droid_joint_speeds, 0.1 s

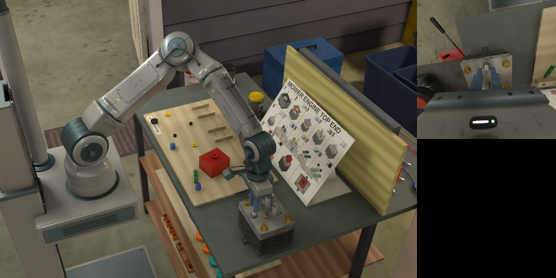R joints -9 52 -61 104 53 58 109, 485 -276 863, 0 0 -100, 5 100 0, 18. Torso joints 479. Base. Camera -26 -1170 1926, 29 73 -62, 93 -38 0

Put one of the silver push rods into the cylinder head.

[-0.35, -0.21, 0.07, -0.01, -0.25, -0.01, -0.34, 0.84, -0.001, 0.000, 0.000, 0.00]
